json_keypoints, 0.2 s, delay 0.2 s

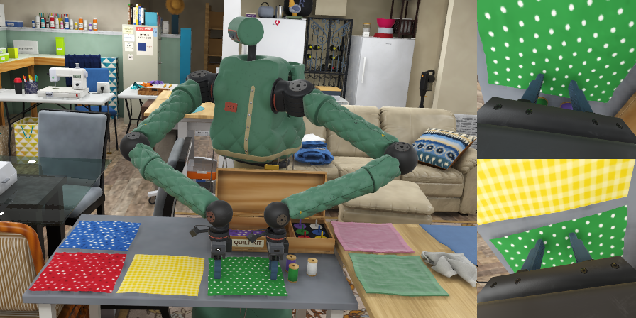R 757 226 20, 0 1 -100, -89 -46 0, 50. L 665 390 19, 0 -1 -100, -89 -45 1, 50. Base. Camera 2055 880 836, -87 -40 -28, -43 90 5
{"right": {"points": [756.7, 224.9, 139.6, 788.0, 241.7, 19.8, 725.9, 209.8, 19.4]}, "left": {"points": [665.7, 391.1, 139.0, 633.9, 374.6, 19.2, 696.5, 406.4, 18.8]}, "base": [0.0, 0.0, 0.000]}

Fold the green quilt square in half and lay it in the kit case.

{"right": {"points": [756.9, 224.6, 137.8, 788.2, 241.4, 17.9, 726.1, 209.4, 17.6]}, "left": {"points": [666.3, 390.3, 138.1, 634.5, 373.8, 18.3, 697.0, 405.5, 17.9]}}
